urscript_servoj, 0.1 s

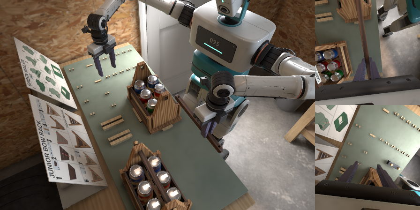R joints 125 53 -124 88 -70 86 111, 494 -359 206, 0 0 -100, -99 -12 0, 73. L joints 130 44 -118 101 -62 87 -55, 445 228 251, -1 0 -100, -97 23 0, 15. Torso joints 388. Base. Camera 883 425 967, -43 -46 -78, -73 68 0
servoj([2.1839, 0.9307, -2.1702, 1.5298, -1.2203, 1.5031, 1.9317]) # right
rq_move(109) # right
servoj([2.2733, 0.7659, -2.0664, 1.7573, -1.0820, 1.5161, -0.9528]) # left
rq_move(225) # left
set_torso([0.388])
set_base([0.000, 0.000, 0.0000])

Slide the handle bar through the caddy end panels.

servoj([2.1845, 0.9314, -2.1703, 1.5309, -1.2202, 1.5033, 1.9319]) # right
servoj([2.2029, 0.7100, -2.0732, 1.6819, -1.1195, 1.4676, -0.9751]) # left
rq_move(254) # left
set_base([0.000, 0.000, 0.0003])
